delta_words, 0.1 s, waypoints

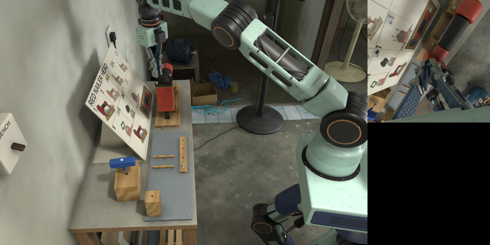R -126 565 988, 0 100 0, 68 0 73, 7. Base. Camera 783, -3 64 77, 100 4 0

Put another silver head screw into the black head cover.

R down 3 close 6 B500500500
